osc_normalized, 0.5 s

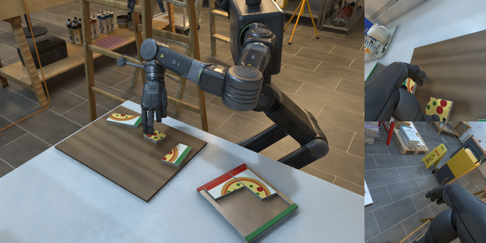R 432 63 320, 0 0 -100, 100 0 0, 96, tips 15 -12 123, 21 106 124, 4 106 125, -13 107 122, -28 104 102. L 398 454 78, 0 -2 -100, -1 -100 2, 64, tips 15 -7 124, 24 -86 125, 7 -86 125, -10 -40 66, -21 -39 59. Base. Camera 287 1264 654, 1 -82 -57, -100 -1 0

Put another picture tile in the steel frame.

[0.005, -0.002, -0.002, 0.000, 0.000, 0.000, -1.00, 0.000, 0.000, 0.000, 0.000, 0.000, 0.000, 0.000, 0.000, 0.000, 0.000, 0.000, 0.000, 0.000, 0.000, 0.000, 0.529, -0.541, -0.072, 0.034, -0.004, -0.334, -0.35, 0.000, 0.000, 0.000, 0.000, 0.000, 0.000, 0.000, 0.000, 0.000, 0.000, 0.000, 0.000, 0.000, 0.000, 0.000, 0.000, 0.000, 0.000]
